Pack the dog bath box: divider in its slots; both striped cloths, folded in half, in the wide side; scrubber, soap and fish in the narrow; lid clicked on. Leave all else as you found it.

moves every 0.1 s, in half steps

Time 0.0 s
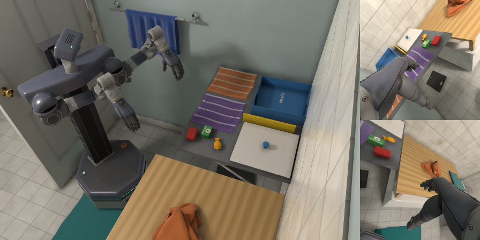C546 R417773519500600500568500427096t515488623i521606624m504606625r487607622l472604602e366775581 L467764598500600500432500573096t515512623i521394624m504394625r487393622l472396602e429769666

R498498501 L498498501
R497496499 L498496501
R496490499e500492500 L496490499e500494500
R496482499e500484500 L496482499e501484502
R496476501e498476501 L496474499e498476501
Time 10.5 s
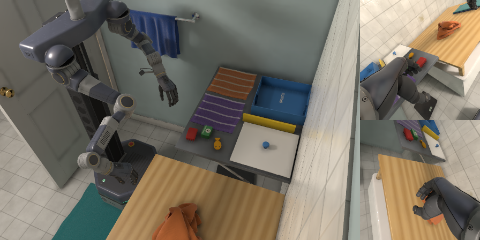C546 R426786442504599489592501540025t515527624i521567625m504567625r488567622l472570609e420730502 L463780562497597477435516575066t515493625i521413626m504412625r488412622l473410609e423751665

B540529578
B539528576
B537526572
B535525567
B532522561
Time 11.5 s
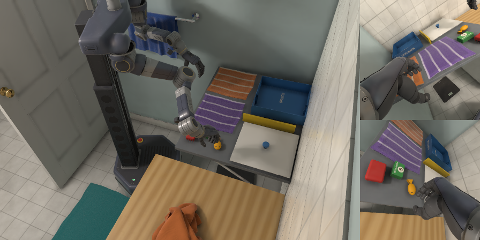C546 R513786490508599491568501574025t515527624i521567625m504567625r488567622l472570609e486730545 L499780615507597478411516543066t515493625i521413626m504412625r488412622l473410609e419751694

B505500507
B511496512
B522493525
R508504499500498500500 B532491537
B541489547
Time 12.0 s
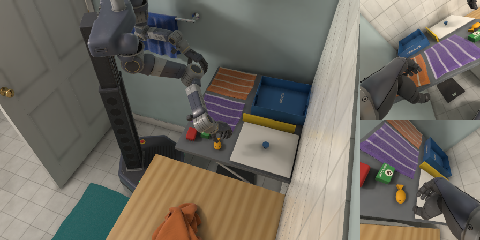C546 R531786497510599492560500580025t515527624i521567625m504567625r488567622l472570609e498730549 L506780620509597479408516534066t515494625i521413626m504412625r488412622l473410609e421751692

B548488554
B551487558
B551487558
B549488556
B545489552
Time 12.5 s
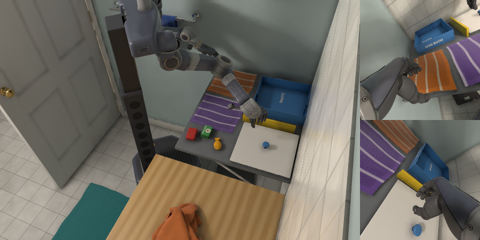C546 R578786521511599494542501591025t515527624i521567625m504567625r488567622l472570609e533730564 L527780635513597481402516514066t515493625i521413626m504412625r488412622l473410609e427751688

L494498502 B538490544
B529492534
B519495522
B508498510
hold
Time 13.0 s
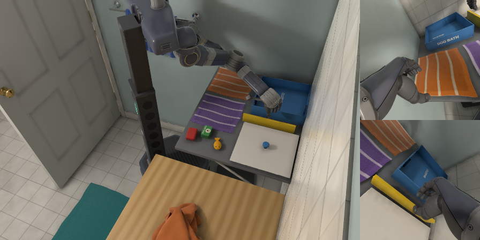C546 R595786534511599495533501594025t515527624i521567625m504567625r488567622l472570609e549730576 L534780644515597482401516505066t515493625i521413626m504412625r488412622l473410609e429751687

hold
hold
hold
hold
hold
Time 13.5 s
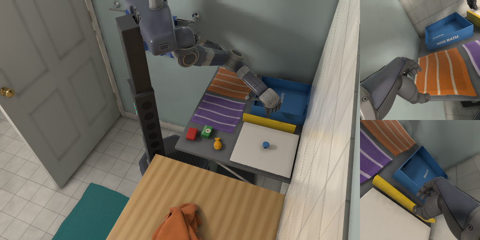C546 R594786534511599495533501594025t515527624i521567625m504567625r488567622l472570609e549730575 L533780644515597482401516505066t515494625i521413626m504412625r488412622l473410609e430751686

hold
hold
hold
hold
hold
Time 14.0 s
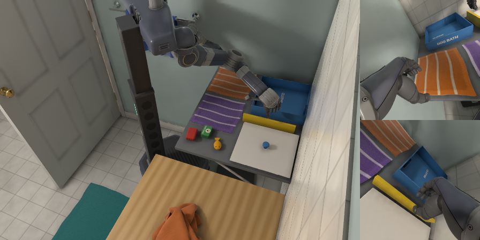C546 R594786534511599495533501594025t515527624i521567625m504567625r488567622l472570609e549730575 L533780644515597482401516505066t515494625i521413626m504412625r488412622l473410609e430751686

hold
hold
Re512476504
Re525448506
Re531432504
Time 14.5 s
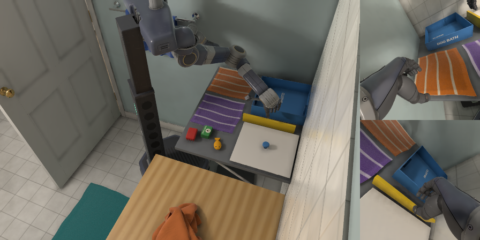C546 R594786534511599495534501594025t515527624i521567625m504567625r488567622l472570609e551725576 L533780644515597482401516505066t515493625i521413626m504412625r488412622l473410609e430751686

Re531430497
Re529428492
Re527428486
Re524428483
Re514454486
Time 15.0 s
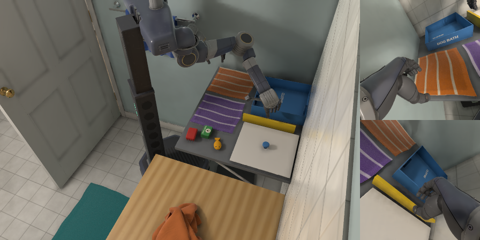C546 R594786534512599495533500594025t515527624i521567625m504567625r488567622l472570609e559705574 L533780644515597482401516505066t515494625i521413626m504412625r488412622l473410609e430751686

hold
hold
hold
hold
R500512500499500498500
R503528501498500494500
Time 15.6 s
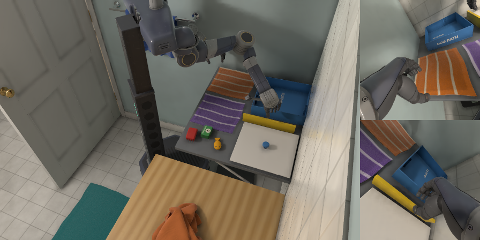C546 R595787534512599495533501594025t515527624i521567625m504567625r488567622l472570609e559704573 L533780644515597482401516505066t515494625i521413626m504412625r488412622l473410609e430751686

R504540501499500492500e500518494
R505546502499498492500e500522489
R503548501e498526490
R500542500e498528488
R497534499e498522490
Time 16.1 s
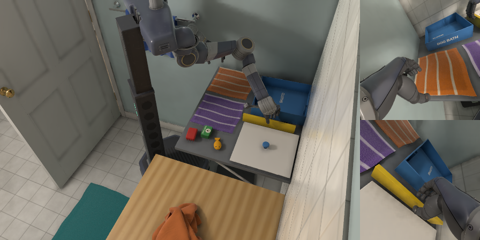C546 R596799534516599494533500595025t515527624i521567625m504567625r488567622l472570609e559711571 L533780644515597482401516505066t515494625i521413626m504412625r488412622l473410609e430751686

R497526499e499516492
R498514501
hold
hold
R497498499
Rt500504500i500495500m500496500r500495500l500496500
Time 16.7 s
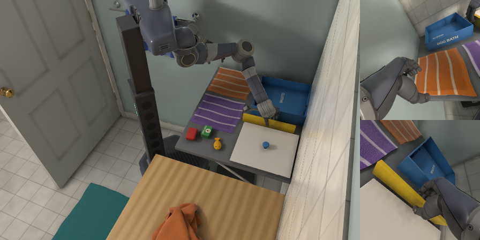C546 R596803534516598494533500595025t515527624i521567625m504567625r488567622l472570609e559713570 L533780644515597482401516505066t515493625i521413626m504412625r488412622l473410609e430751686

R497502499t500505500m500495500l500495500
R497504499i500494500m500495500r500494500l500495500
R497504499t500504500i500494500m500495500r500494500l500495500
Rt500504500i500494500m500495500r500494500l500495500
Rt500504500i500494500m500494500r500494500l500495500
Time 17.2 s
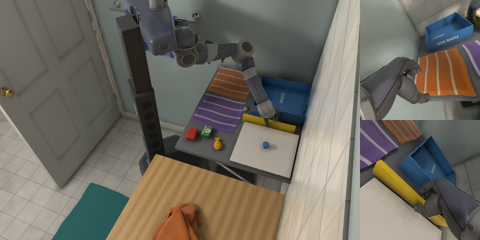C546 R596804534516598494533500595012t515533624i521559626m504560626r488559622l472563609e559713569 L533780644515597482401516505066t515493625i521413626m504412625r488412622l473410609e430751686

Rt500499500i500499500m500494500r500494500l500494500
Rt500501499i500498499m500499499r500494500l500494500
Rt500507498i500495498m500500499r500499499l501494500
Rt501513497i500493498m500500499r500498499
Rt501515496i499493498m500497499
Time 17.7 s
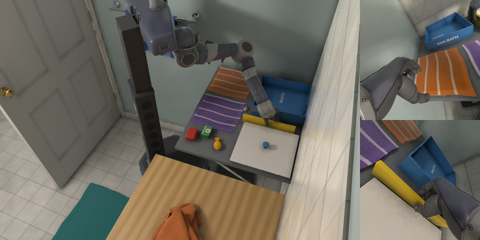C546 R596804534516598494533500595009t515532624i521556626m504556625r487554622l472554609e559713569 L533780644515597482401516505066t515493625i521413626m504412625r488412622l473410609e430751686

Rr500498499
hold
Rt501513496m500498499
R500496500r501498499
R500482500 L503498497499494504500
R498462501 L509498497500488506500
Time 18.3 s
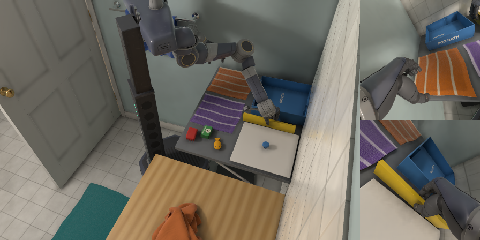C546 R596801534516598494533500595008t515534624i521557626m504556625r487554622l473553609e559713570 L534780643513598482401514502066t515494625i521413626m504412625r488412622l473410609e431752686

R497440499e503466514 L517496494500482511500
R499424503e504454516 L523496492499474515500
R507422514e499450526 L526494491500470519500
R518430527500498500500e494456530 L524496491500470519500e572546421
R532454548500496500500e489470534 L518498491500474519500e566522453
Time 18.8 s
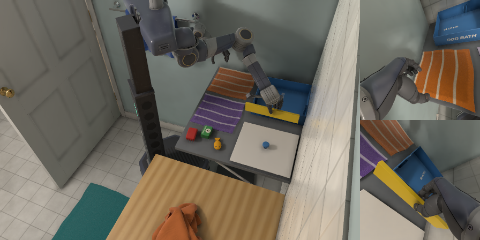C546 R598784537517598494532500595008t516534624i521557626m504556625r488554622l473552609e558701576 L540779642503599484402500480066t515494625i521413626m504412625r488412622l473410609e446764669

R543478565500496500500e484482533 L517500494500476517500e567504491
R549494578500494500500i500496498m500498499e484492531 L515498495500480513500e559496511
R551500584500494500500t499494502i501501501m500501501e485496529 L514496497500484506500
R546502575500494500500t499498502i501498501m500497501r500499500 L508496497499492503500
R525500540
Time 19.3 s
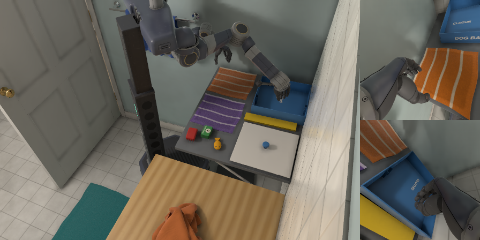C546 R612782559516599495527500596000t515539624i521552626m504552625r488552621l473552609e554699584 L544779641495598483407489464066t515494625i521413626m504412625r488412622l473410609e459764669

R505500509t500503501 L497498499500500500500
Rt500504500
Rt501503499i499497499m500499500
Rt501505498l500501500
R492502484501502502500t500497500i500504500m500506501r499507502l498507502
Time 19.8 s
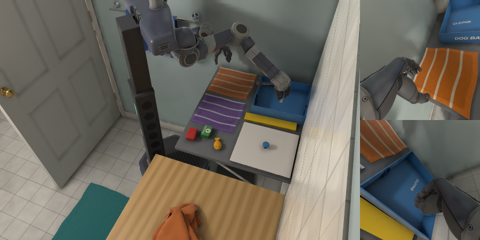C546 R612782558517599495527500596000t515541624i521551626m504550625r488551621l473553610e554699584 L543779640495598483407489464066t515494625i521413626m504412625r488412622l473410609e459764670

R483504464502502506500t500481502i501520502m500521502r499517502l497517503
R470510434504504511500t500468501i501530501m500532501r500528501l499530500
R463514414505506513500t500472499i500527499m500523499r501528499l501526498e529514439
R458518402505508515500i499517498m500515498
R459524404505508515500t500494499m500507499l502507498
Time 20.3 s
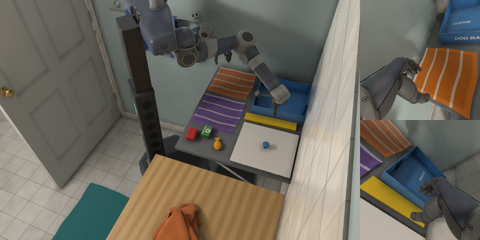C546 R603786538505600499532500595060t515509624i521585626m504583625r488586622l472586610e560702572 L543779640495598483407489464066t515494625i521413626m504412625r488412622l473410609e459764670

R467542427504506511500
R478558457503504508500e507538449
R489568483l500501500e499538467
R497568499e496538476
R502550512
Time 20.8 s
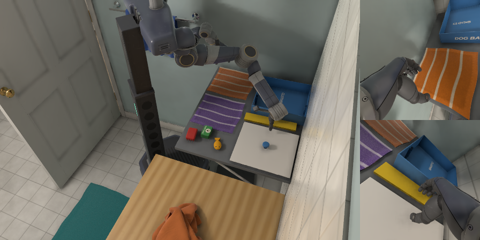C546 R600803530500600501534500594064t515507624i521586626m504586625r488587622l472589609e562713559 L544779640495598483407489464066t515494625i521413626m504412625r488412622l473410609e459764670

R505528519
R509510526
R511502530
R512498534
R510498535m500502500
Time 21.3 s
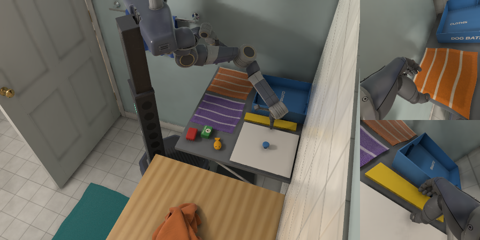C546 R602806537500600501535499594063t515507624i521586626m504584626r488587622l472589609e560715562 L543779640495598483407490464066t515494625i521413626m504412625r488412622l473410609e459764670

R507498531m500503500
R504498528
R493502517m500503499
R485510505
R485518501m501503499
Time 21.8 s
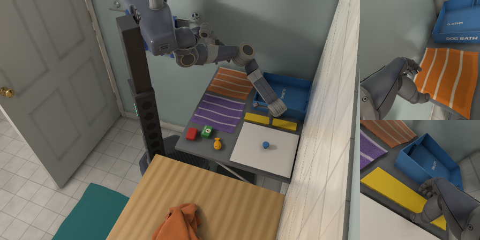C546 R602807541500600501535499594064t515507624i521586626m504587625r488587622l472589609e559715566 L544779640495598483407489464066t515494625i521413626m504412625r488412622l473410609e459764670

R494520500m501501500
R497512499m500499501
hold
hold
R498500501t500504500i500497500m500497500r500497500l500497500e501498497
R498502501t500505500i500496500m500495500r500495500l500495500e502496495
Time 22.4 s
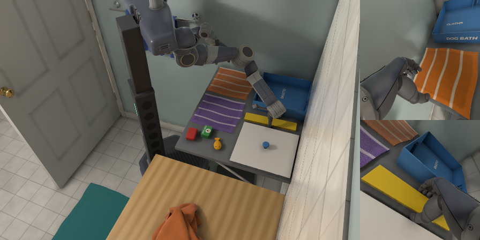C546 R602810541500600500534499594064t515508624i521586626m504587626r488587622l472589609e559717565 L543779640495598483407489464066t515494625i521413626m504412625r488412622l473410609e459764670

Rt500505500i500496500m500495500l500495500
Rt500504500i500496500m500495500r500495500l500495500
Rt500504500i500495500m500495500r500495500l500495500
Rt500504500i500495500m500495500r500495500l500496500
Rt500499500i500495500m500495500r500495500l500496500
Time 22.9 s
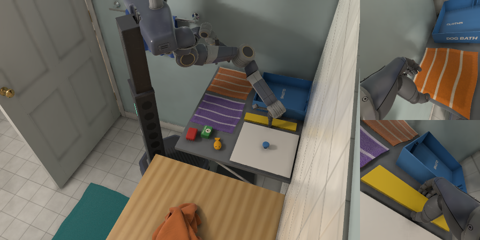C546 R602810542500600501534499594054t515512624i521580626m504582626r488578622l473579609e559716565 L543779640495598483407489464066t515494625i521413626m504412625r488412622l473410609e459764670

Ri500501500m500495500r499500500l500495500
R497502497i500501500m500495500l500495500
Rm500495500l500495500
Rm500495500l500495500 Lt500497500i500503500m500504500r500504500l500503500
Rm500494500l500495500 Lt500489500i500511500m500512500r500512500l500511500
